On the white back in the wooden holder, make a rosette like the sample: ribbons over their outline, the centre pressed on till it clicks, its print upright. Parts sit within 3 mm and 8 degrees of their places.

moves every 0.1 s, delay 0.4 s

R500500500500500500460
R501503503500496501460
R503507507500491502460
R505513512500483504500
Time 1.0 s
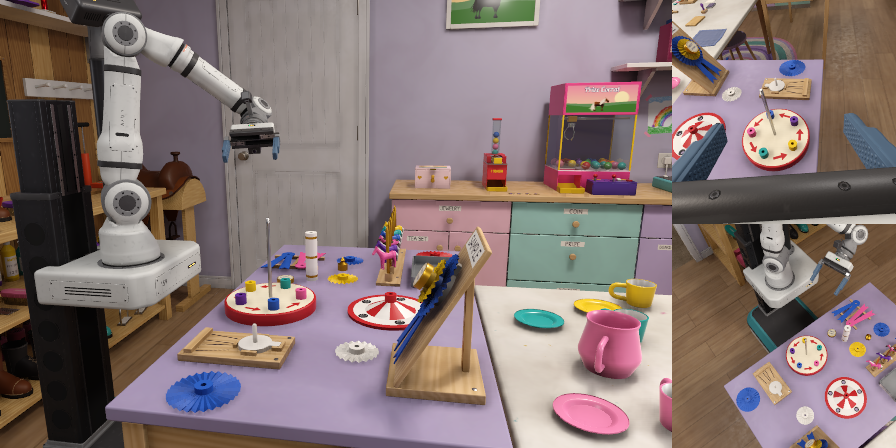C513 R444526555506545411400505496110e369454572

R509518516500474506460
R514520517500468507467
R519519516501466507500
R523518514501465507500
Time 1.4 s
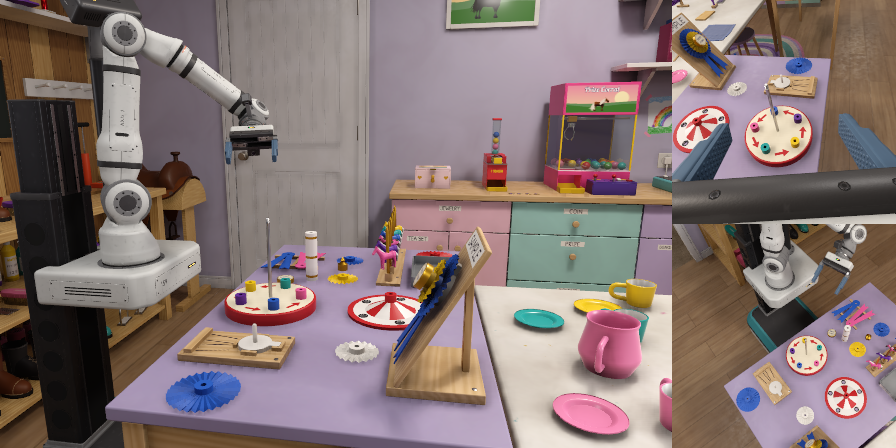C513 R445528557513546412401503488096e368454572

R525517512501465507500
R525516511500465508500
R525515511498465509500
R523516512497465509500
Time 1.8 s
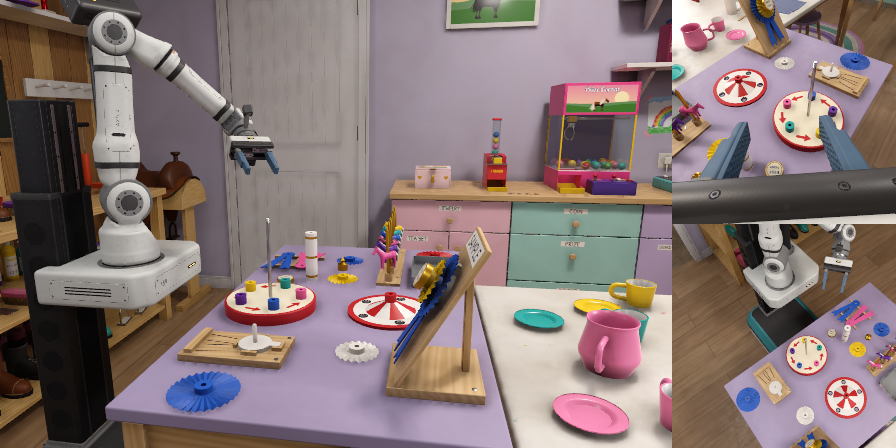C513 R452536564545549425416494446060e363453569

R520517513496466509500
R515517515496466510500
R510517518495466510500
R504517519495466510500
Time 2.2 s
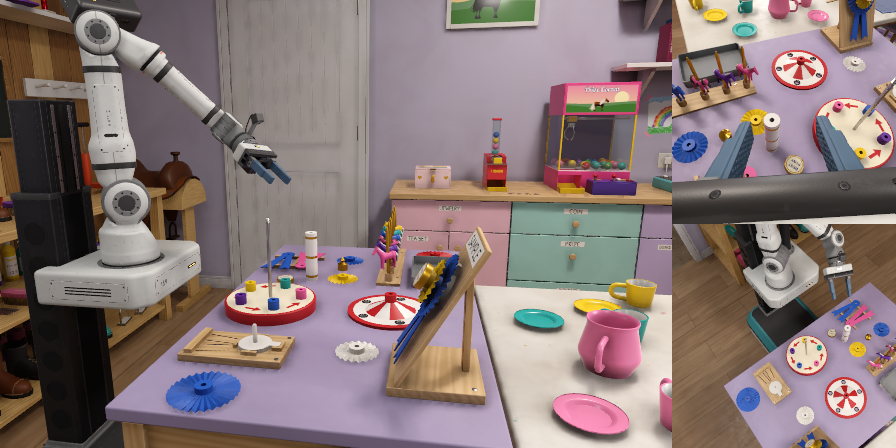C513 R463543568569556454453485413058e356453566

R498518520495466510500
R494517520496466510500
R490517521497466510500
R488517520497466510500
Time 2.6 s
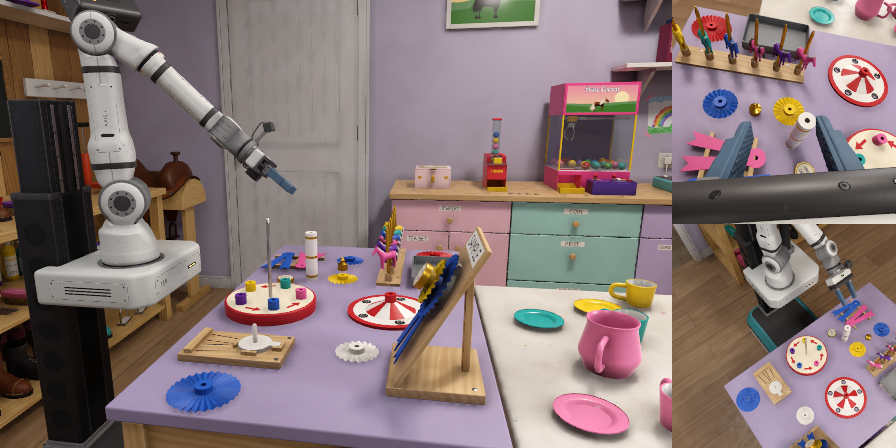C513 R468551574575565485502476403058e355453567

R486518519497466511500
R486519519498466512500
R485522518499467513500
R487523515500470513500
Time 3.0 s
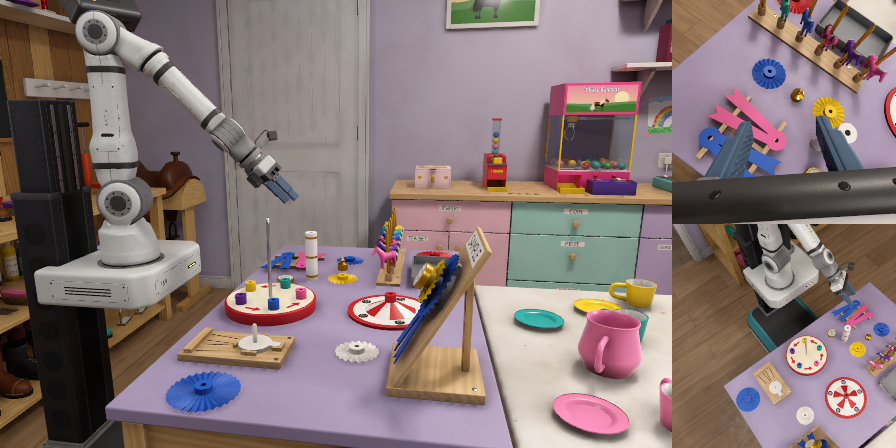C513 R466558583564575516550475417058e358453568

R488523512501474512500
R492521508502481510500
R495517505501488508500
R498511502501493505500
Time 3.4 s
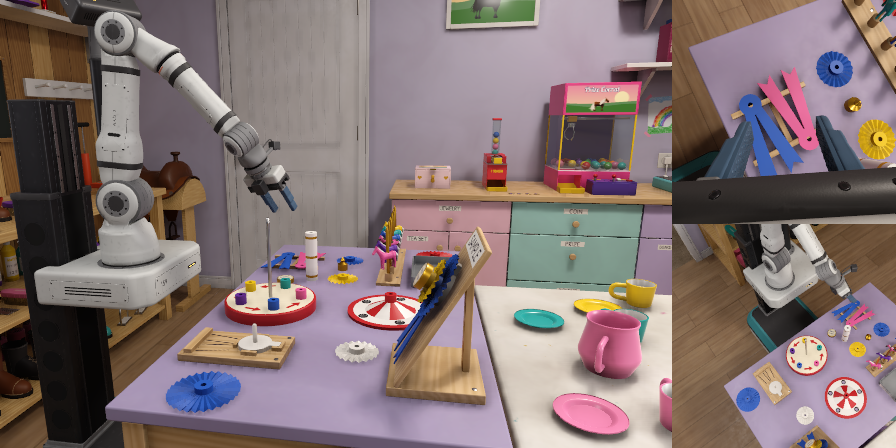C513 R460567591536585539586486451058e369453568

hold
hold
hold
R500501500
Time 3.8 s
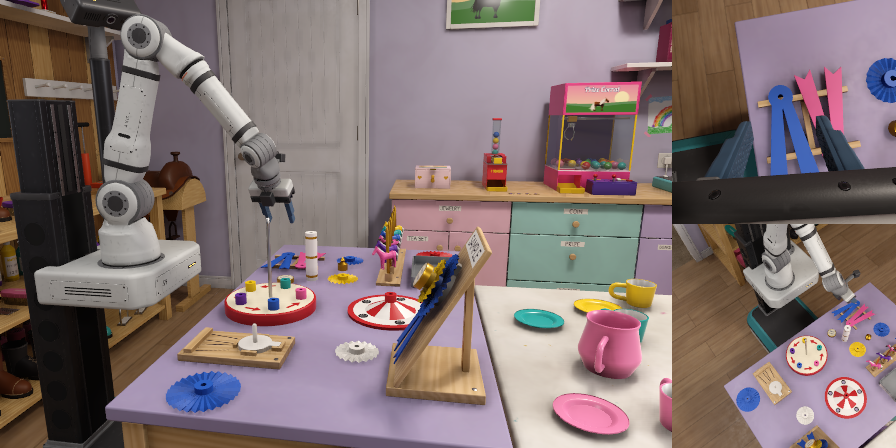C513 R457575594514587547596499474058e384456568

R501508502
R501516503500499501500
R501529504500497501500
R502540504500496500500
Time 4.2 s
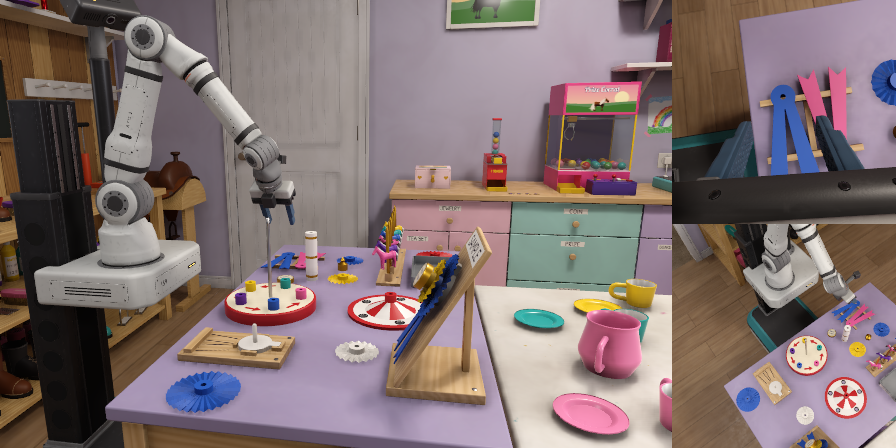C513 R457575594513587548597500475058e387456568

R501545503500496500500
R500543501500496500500
R500533500500497499500
R500523500
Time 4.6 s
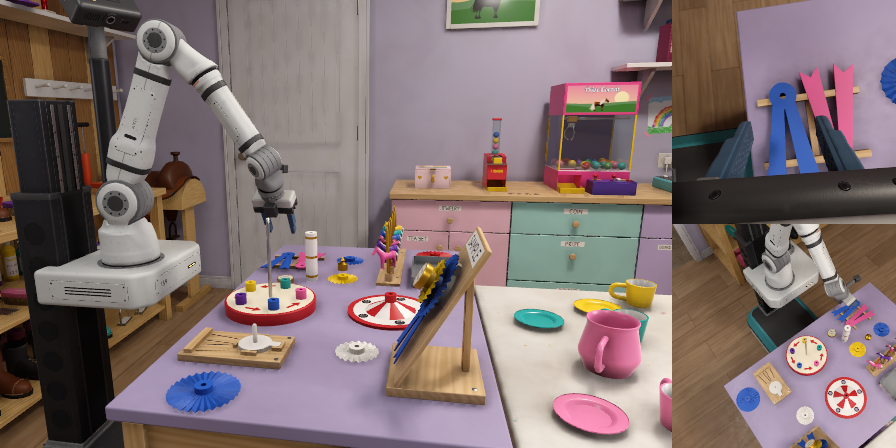C513 R458584595511587548597501478058e393458568

R500513500
R499509499
R500504499
R500501500
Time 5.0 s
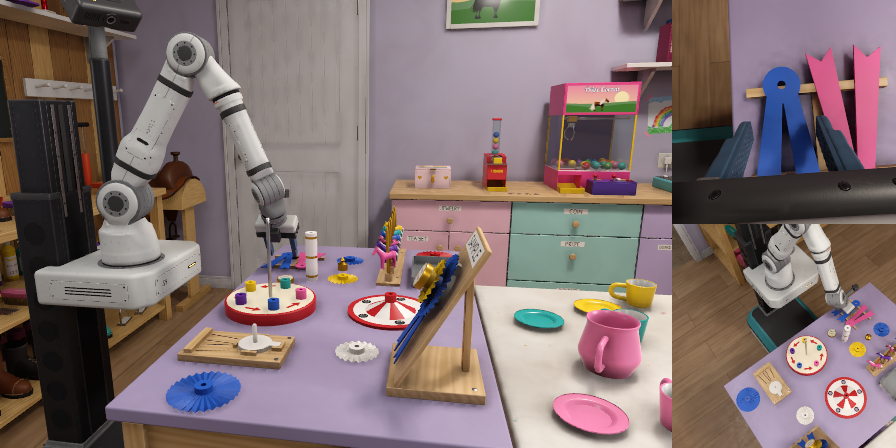C513 R458600596509587549598500483058e410466568

hold
hold
R500500500500500500488
hold
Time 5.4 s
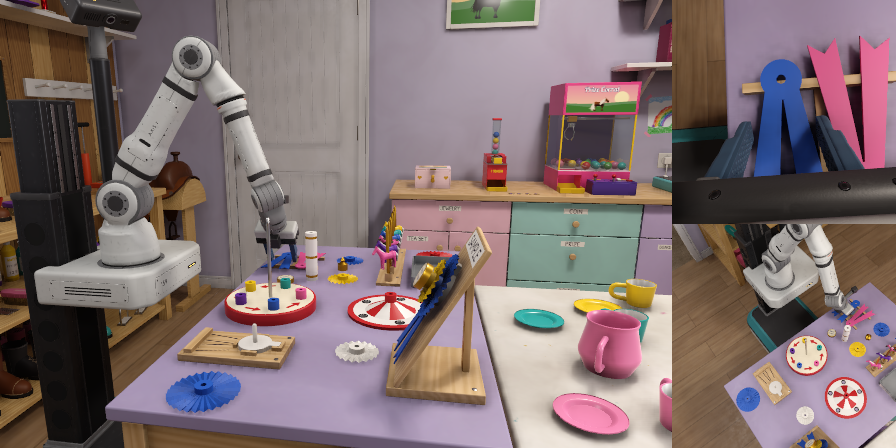C513 R458603595509587549598500482058e413468568

hold
hold
hold
hold
R499488498500501500500
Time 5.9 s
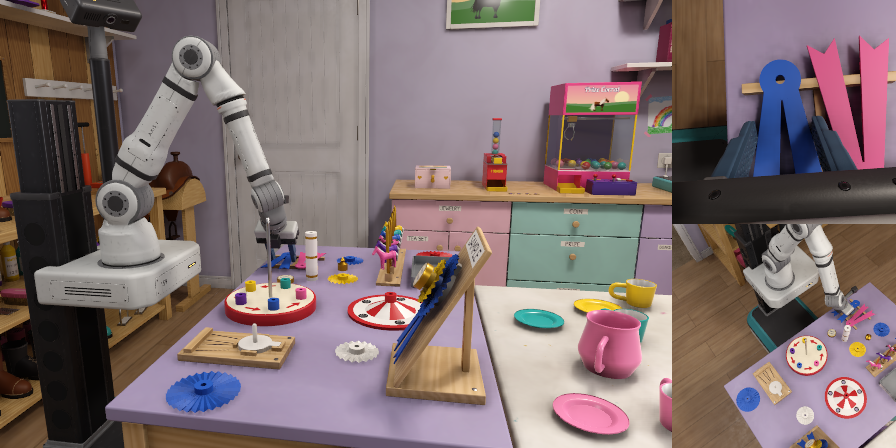C513 R458603595509587549598500482050e413468568

R496476493500503500500
R490465479500506500500
R484462464500510501500
R480468450500514500500
R478477443500517500500
R479486440500519501500
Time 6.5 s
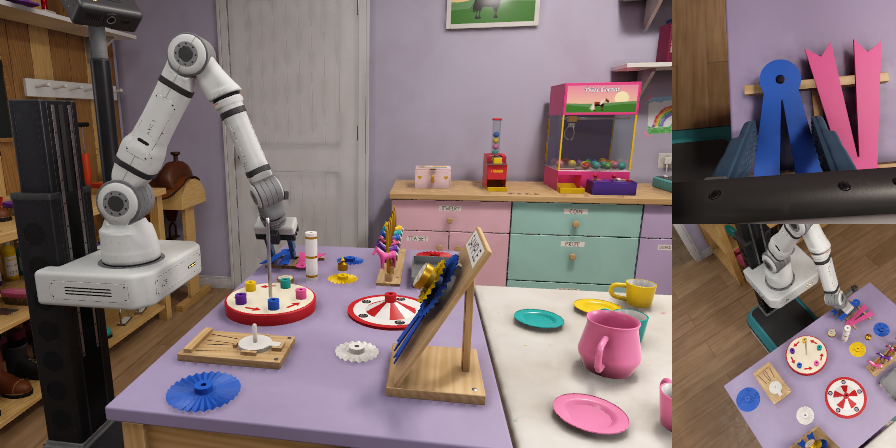C513 R457598594510587549598500481050e408465567

R481491441500520501500
R484495443499520501500
R487497444499520500500
R490499445499520500500
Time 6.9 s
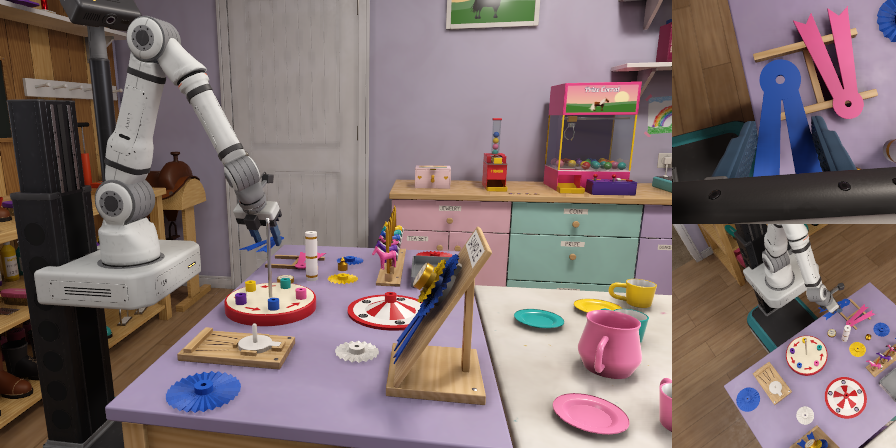C513 R449585577519586547593499463050e388457562

R492500446499520500500
R495500447499520501500
R497500447500520501500
R499500447500520500500
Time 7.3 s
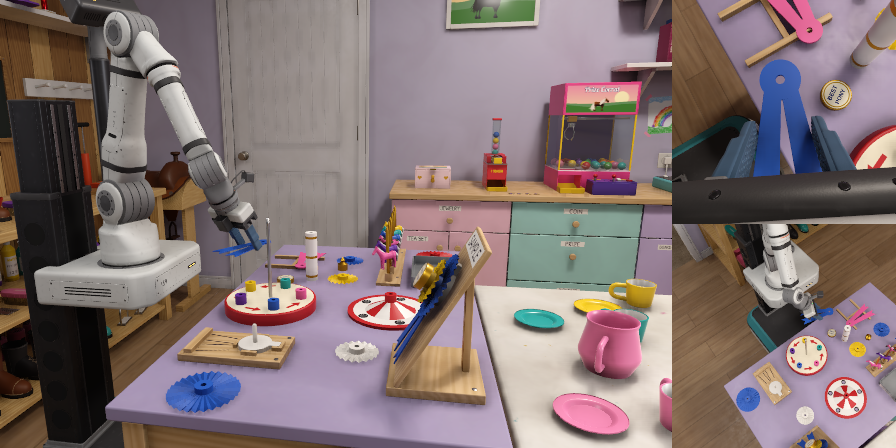C513 R441582554531586540579500439050e378455558

R501501446499521500500
R503501446499521500500
R506501446500520500500
R509501444500520500500
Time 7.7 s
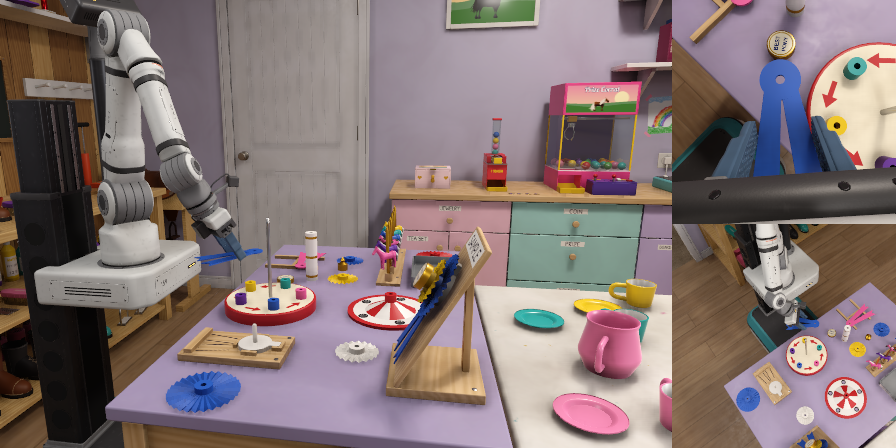C513 R437582532540587530559501419050e376455553

R511501443499520500500
R513501441499520500500
R515502439500520500500
R519504436500519500500
